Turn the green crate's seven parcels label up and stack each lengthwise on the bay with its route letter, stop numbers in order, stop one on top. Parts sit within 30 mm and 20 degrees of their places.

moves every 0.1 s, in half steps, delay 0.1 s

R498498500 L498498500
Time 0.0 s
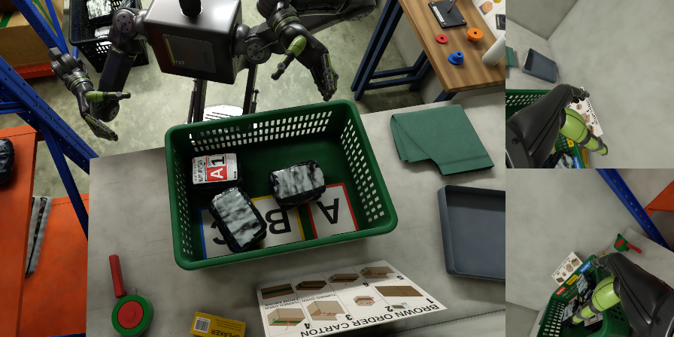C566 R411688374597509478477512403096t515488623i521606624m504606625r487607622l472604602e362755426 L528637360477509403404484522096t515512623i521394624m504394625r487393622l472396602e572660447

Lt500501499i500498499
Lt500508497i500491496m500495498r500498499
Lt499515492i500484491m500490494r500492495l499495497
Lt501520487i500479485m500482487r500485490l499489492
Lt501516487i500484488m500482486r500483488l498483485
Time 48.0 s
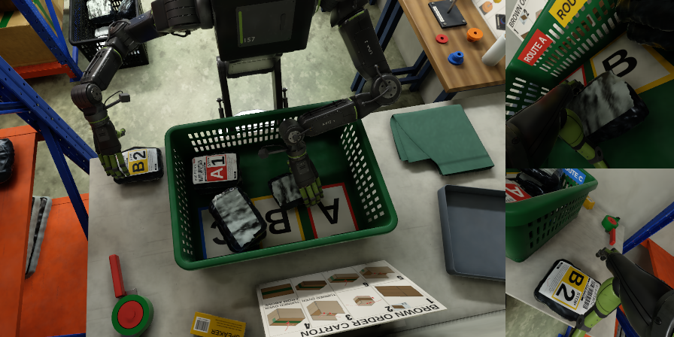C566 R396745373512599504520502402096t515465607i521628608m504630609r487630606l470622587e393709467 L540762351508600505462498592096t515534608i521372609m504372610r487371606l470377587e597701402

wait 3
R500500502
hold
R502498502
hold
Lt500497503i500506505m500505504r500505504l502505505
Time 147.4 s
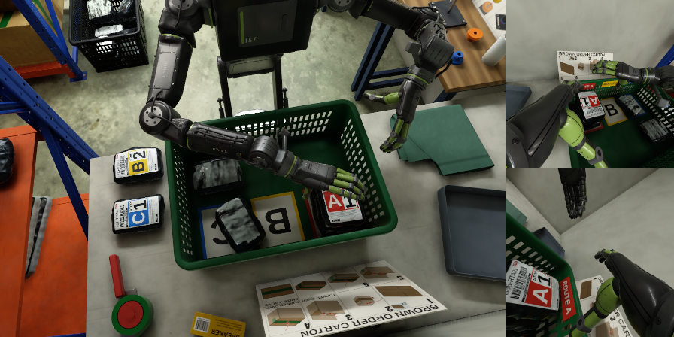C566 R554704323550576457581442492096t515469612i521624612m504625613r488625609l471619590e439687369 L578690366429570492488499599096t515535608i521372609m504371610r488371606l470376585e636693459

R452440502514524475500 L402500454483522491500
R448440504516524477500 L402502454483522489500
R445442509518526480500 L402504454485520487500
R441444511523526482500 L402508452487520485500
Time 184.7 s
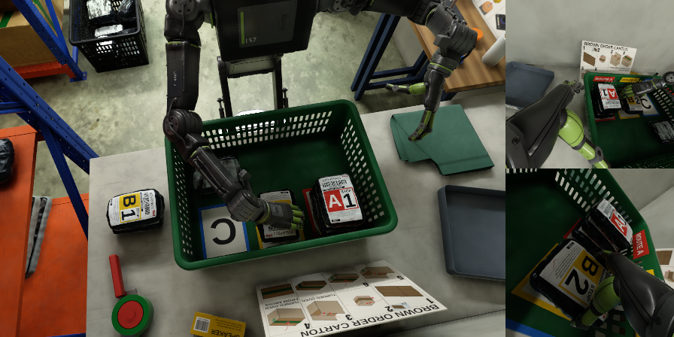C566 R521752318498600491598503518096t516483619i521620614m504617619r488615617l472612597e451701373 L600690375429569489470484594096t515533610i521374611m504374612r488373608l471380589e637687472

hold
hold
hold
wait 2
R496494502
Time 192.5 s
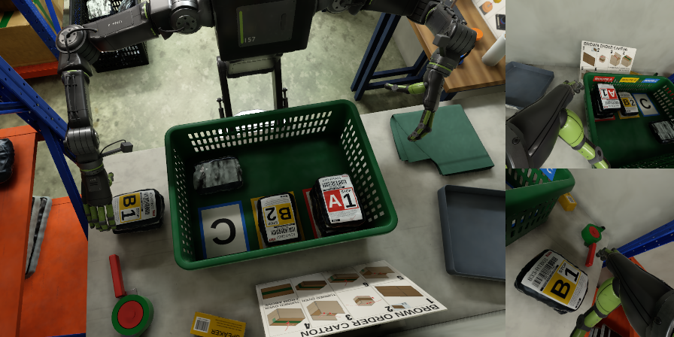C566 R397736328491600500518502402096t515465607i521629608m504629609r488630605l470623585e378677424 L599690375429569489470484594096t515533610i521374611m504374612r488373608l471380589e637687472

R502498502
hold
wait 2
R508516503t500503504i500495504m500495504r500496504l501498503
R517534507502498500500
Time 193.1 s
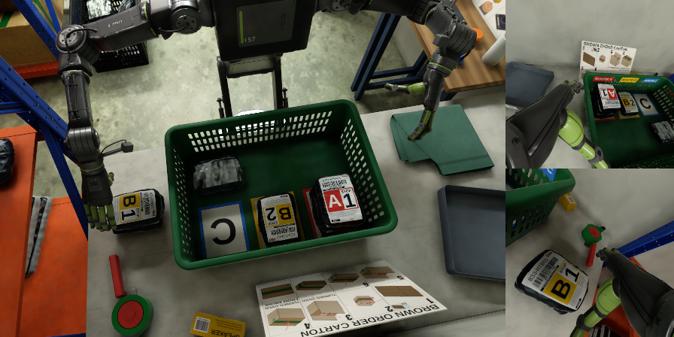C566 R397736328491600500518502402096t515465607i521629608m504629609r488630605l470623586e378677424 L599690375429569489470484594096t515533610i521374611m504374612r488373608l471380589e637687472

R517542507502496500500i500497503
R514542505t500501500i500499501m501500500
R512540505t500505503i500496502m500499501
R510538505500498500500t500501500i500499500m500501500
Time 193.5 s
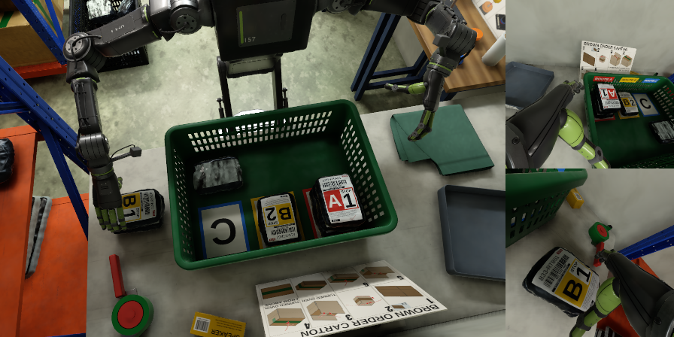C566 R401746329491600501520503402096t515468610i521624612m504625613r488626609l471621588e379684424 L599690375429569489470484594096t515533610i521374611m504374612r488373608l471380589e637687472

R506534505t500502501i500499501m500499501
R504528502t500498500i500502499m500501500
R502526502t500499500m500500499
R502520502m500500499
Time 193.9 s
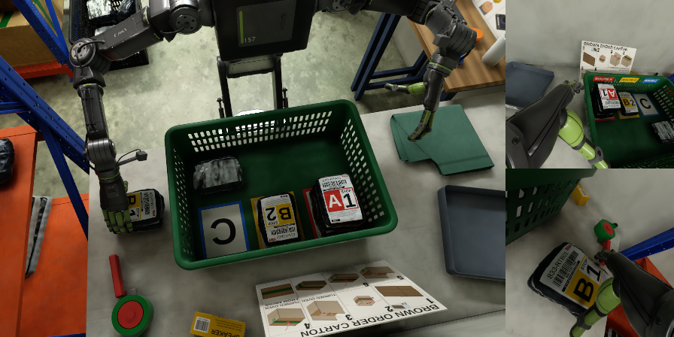C566 R402753329491600501521503402096t515470612i521623612m504625613r488626609l471621588e381689424 L599690375429569489470484594096t515533610i521374611m504374612r488373608l471380589e637687472

R502510504
R500502502m500500501
hold
hold
Rt500504503i500495504m500495504r500495504l501496504
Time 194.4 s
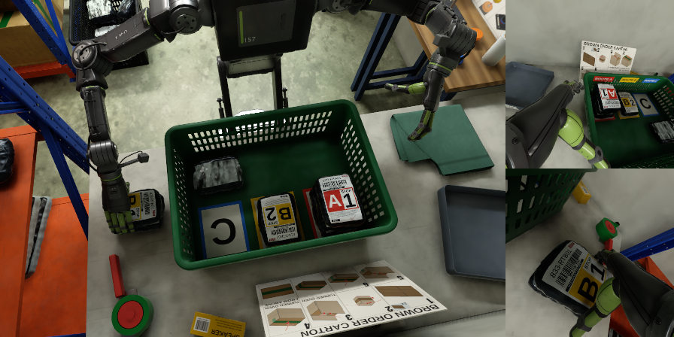C566 R403756330491600501521503402096t515469612i521624612m504625613r488626609l471621588e382691424 L599690375429569489470484594096t515533610i521374611m504374612r488373608l471380589e637687472

Rm500494504
Ri500495504m500494504r500494504
Rt500502502i500495504m500495504r500494504l500497503
Rt500502501i500499500m500495503r500495504l500497503
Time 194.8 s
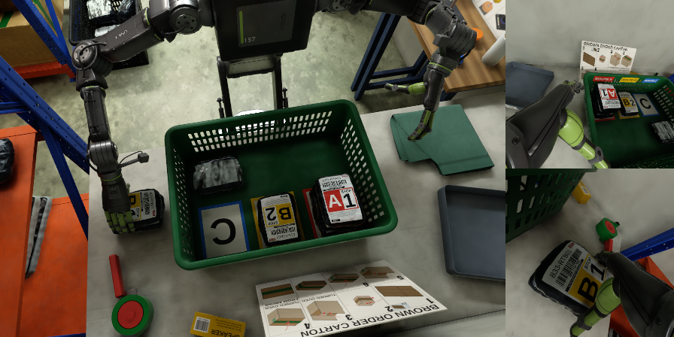C566 R403756329491600501521503402096t515473615i521620616m504619618r488620614l472617592e382691424 L599690375429569489470484594096t515533610i521374611m504374612r488373608l471380589e637687472

Rt500502501m500495503r500495503l500496503
Rt500503502m500495503r500495503l500496504
Rt500504502m500500499r500494503l500496504
Rt500504502i500501499m500501499l500494504
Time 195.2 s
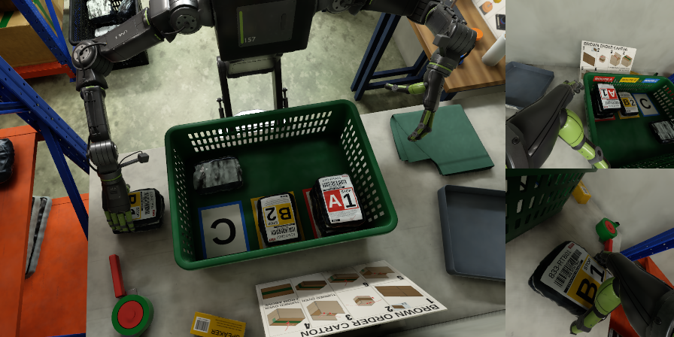C566 R403756329491600501521503402096t515476617i521619616m504614621r488613618l472612596e382691424 L599690375429569489470484594096t515533610i521374611m504374612r488373608l471380589e637687472

Rt500504502r499500500l500496503
Rt500503502i500502499l500492505
Rt500503502
Rt500503502i500502499
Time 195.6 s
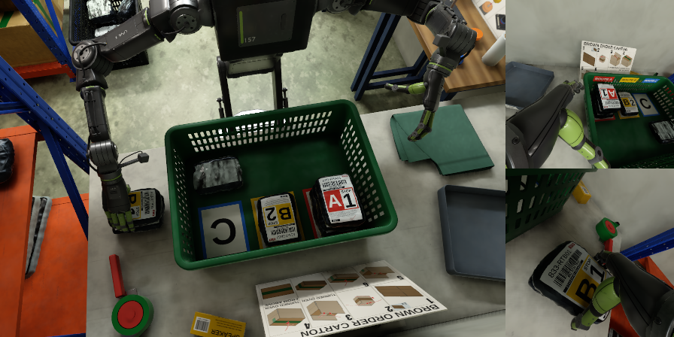C566 R403756330491600501521503402096t515481619i521620615m504615620r487612619l472605602e382691424 L599690375429569489470484594096t515533610i521374611m504374612r488373608l471380589e637687472

Rt500505503l500496502
Rt500504502i501500500r500501500l500501500
Rt501513503i500494503m500496501r500499500l500511493
Rt501526504i500488505m500493501
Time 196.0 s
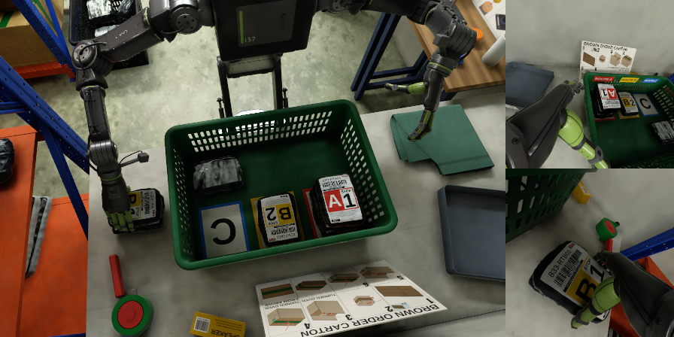C566 R403755330491600501521503402096t515483621i521621614m504615620r487613618l472600605e382691424 L599690375429569489470484594096t515533610i521374611m504374612r488373608l471380589e637687472

Rt501535504i499485506m500490502r501496501
Rt500531503m500489502r501493502
Rm500488503
Rt499529503
hold
Ri500488504
hold
hold
hold
hold
Rt498530503i500489504m501489502
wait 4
Rt497529503
hold
hold
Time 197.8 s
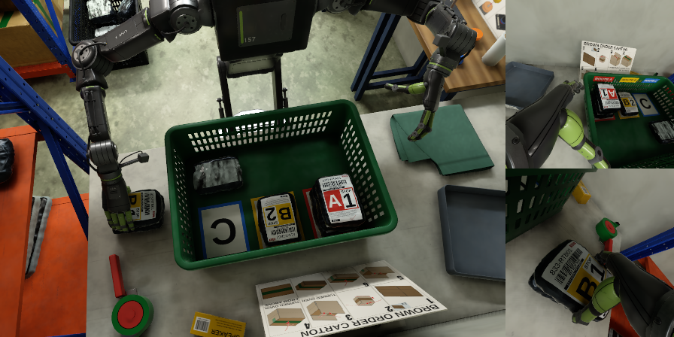C566 R403756330491600501521503402096t515489622i521616616m504615620r487613618l472610598e382691424 L599690375429569489470484594096t515533610i521374611m504374612r488373608l471380589e637687472

R500482502
R500464502
R502442496
R503426492500498496500
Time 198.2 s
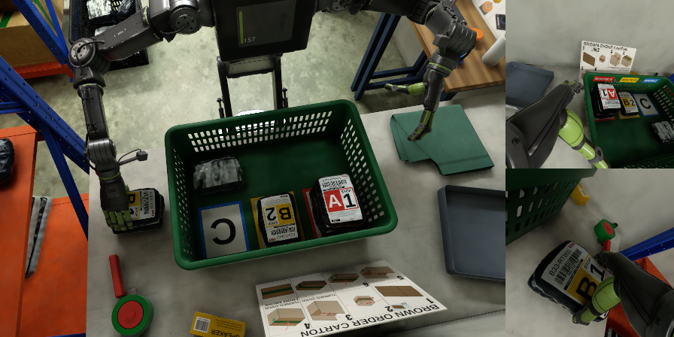C566 R403751330491600501521503402096t514489622i521616617m504615620r487613618l472610598e381689424 L599690375429569489470484594096t515533610i521374611m504374612r488373608l471380589e637687472

R507408483499494492500i500490504r501492503
R512400477499490488500
R520394474497484484500
R530394477496480480500
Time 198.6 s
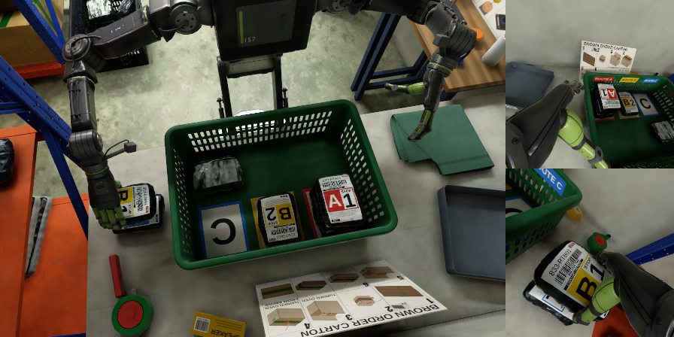C566 R405732325498600500527501404096t514489622i521616617m504615620r487614618l472610598e380683422 L599690375429569489470484594096t515533610i521374611m504374612r488373608l471380589e637687472

R547400484496476480500
R561410491496470480500r500491503
R576426496499466484500
R586442499499466486500
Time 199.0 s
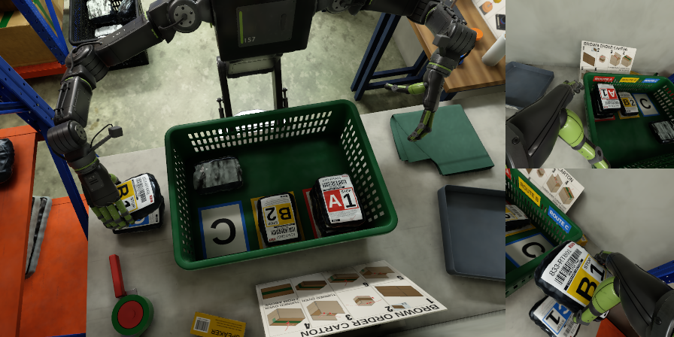C566 R416712321512599499545494411096t514489622i521616617m504615620r487613618l472610598e383685415 L599690375429569489470484594096t515533610i521374611m504374612r488373608l471380589e637687472

R596456500497464488500
R598470502497464490500
R602478502497462492500
R604486501498462494500
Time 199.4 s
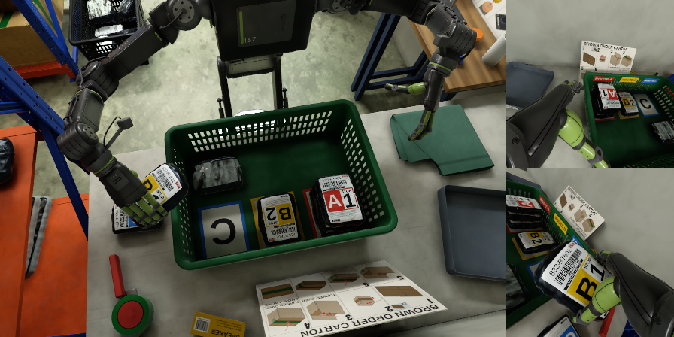C566 R438704321519598502567488427096t514489622i521616617m504615620r487613618l472610598e390689403 L599690375429569489470484594096t515533610i521374611m504374612r488373608l471380589e637687472

R607496503498462496500
R607506503498464498500t500529503i500491503m501488502
R609514503496464500500
R609522505494462502500
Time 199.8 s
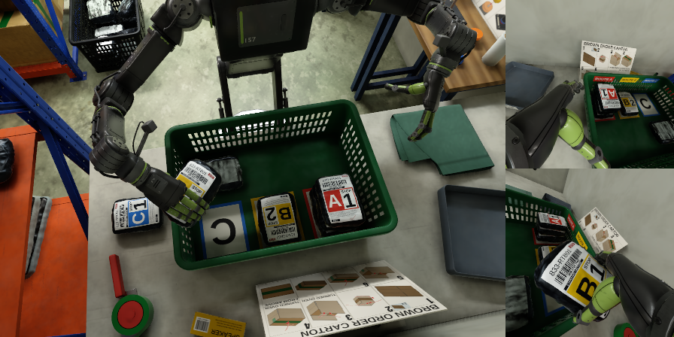C566 R461705321519598506585486449096t514489622i521616617m504614620r487613618l472610598e402694391 L599690375429569489470484594096t515533610i521374611m504374612r488373608l471380589e637687472

R605530505494464502500
R603536506494464504500
R601542506493464507500
R599546506491466507500
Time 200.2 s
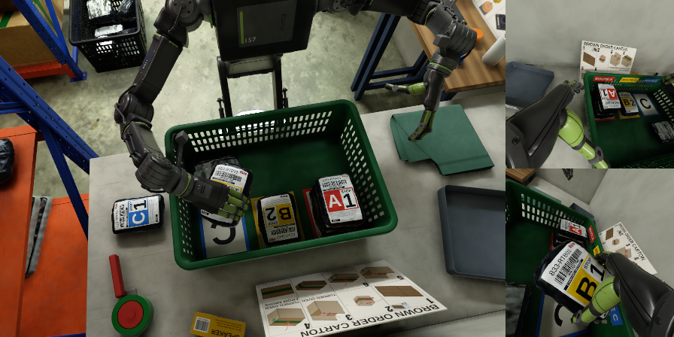C566 R481711322515599506595487472096t515489622i521616617m504614620r487613618l472610598e416698382 L599690375429569489470484594096t515533610i521374611m504374612r488373608l471380589e637687472

R593550506491468507500
R591552505489468509500
R580552501489472509500
R572552498489476509500
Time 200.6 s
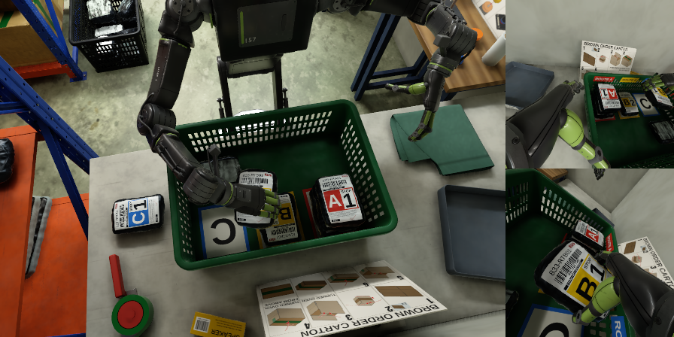C566 R505724323506600501600494501096t515489622i521616617m504614620r487613618l472610598e432700376 L599690375429569489470484594096t515533610i521374611m504374612r488373608l471380589e637687472

R562548493489480509500
R551544490489482507500
R539538485490488505500
R529532482492492505500
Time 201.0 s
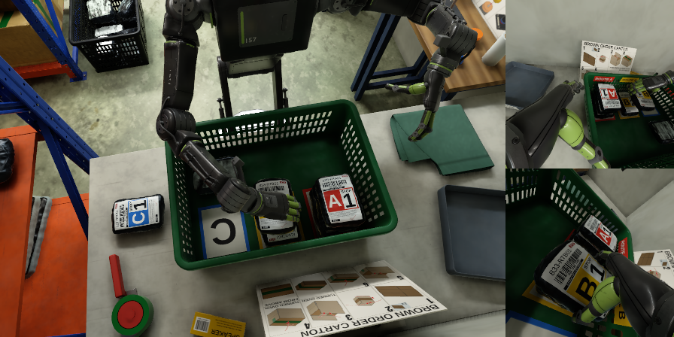C566 R518736320500600494599501516096t515489622i521616616m504614620r487613618l472610598e446700373 L600690375429569489470484594096t515533610i521374611m504374612r488373608l471380589e637687472

R515518489494496502500
hold
hold
hold
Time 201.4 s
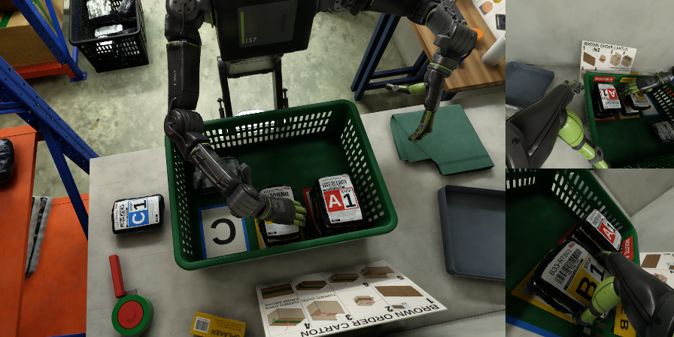C566 R521740318498600491598503519096t515489622i521616616m504614620r487613618l472610598e452700372 L600690375429569489470484594096t515533610i521374611m504374612r488373608l471380589e637687472

hold
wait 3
R496496502i499492503r501490503
hold
hold
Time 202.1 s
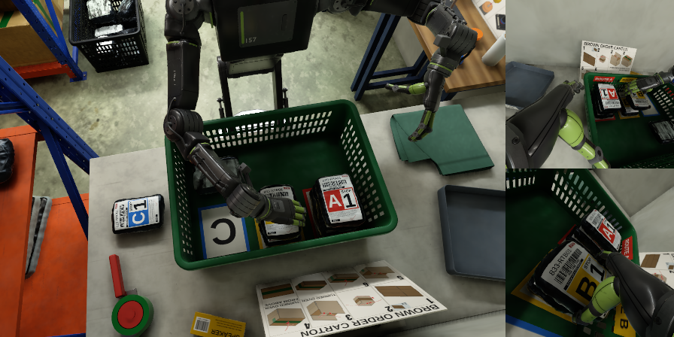C566 R521740318499600490598503518096t515489622i521616616m504614620r487613618l472610598e451700372 L600690375429569489470484594096t515533610i521374611m504374612r488373608l471380589e637687472

hold
R500508504500496498500
R502520504500492498500
R504524504502494500500
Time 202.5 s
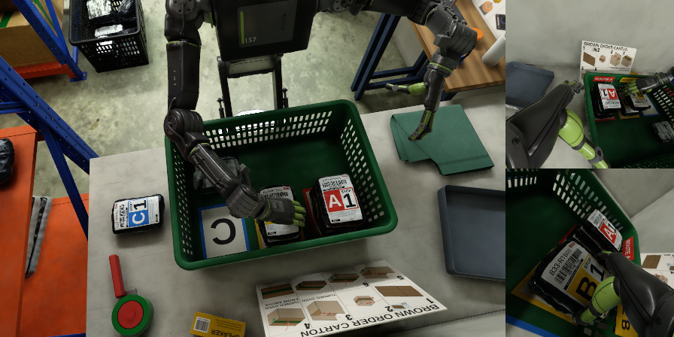C566 R521741318499600490598502520096t515489622i521616616m504614620r487613618l472610598e452700372 L599690375429569489470484594096t515533610i521374611m504374612r488373608l471380589e637687472

R502520504502496500500
R500518504500496500500
R498516504t497529503
R498514504
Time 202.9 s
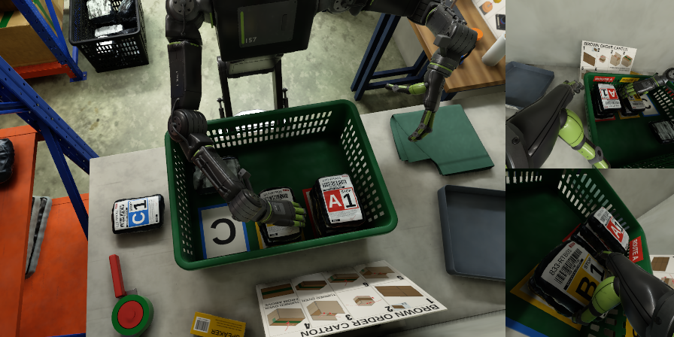C566 R522747318500600491597503524096t515489622i521616616m504614620r487613618l472610598e454701373 L600690375429569489470484594096t515533610i521374611m504374612r488373608l471380589e637687472

R498510502
R498504500
hold
hold
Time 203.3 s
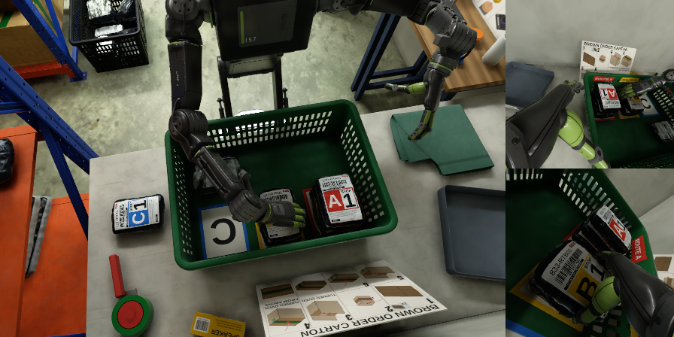C566 R522748318500600491597502524096t515489622i521616616m504614620r487613618l472610598e455702373 L599690375429569489470484594096t515533610i521374611m504374612r488373608l471380589e637687472

R498504502t498522503i500495502m500491502r500492503
Rt499507502i500498501m500497501r500497501
Rt500499499i500501499m500501499r500501499l500501499
Rt500497498i500503497m500503497r500504498l500503497
Rt500496498i500505496m500505496r500504497l500505496
Rt501485491i500510493m500510493r501508494l499509492
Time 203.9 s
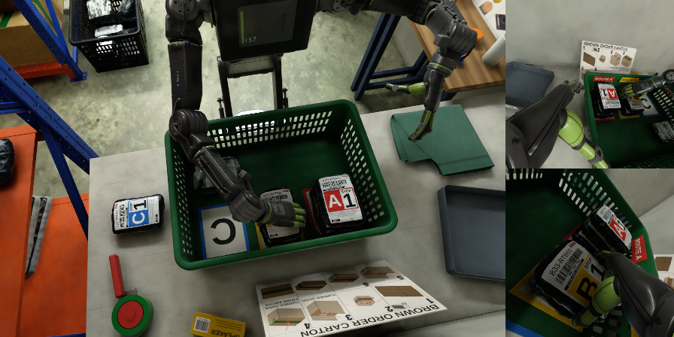C566 R522749318500600491597502524096t515486620i521618615m504616619r487615617l472611597e455702373 L599690375429569489470484594096t515533610i521374611m504374612r488373608l471380589e637687472

Rt501486493m500508495r501507494l499508493
Rt500488493i500503499r500508494
Ri500498502r500504497l499502498
Rt499497498
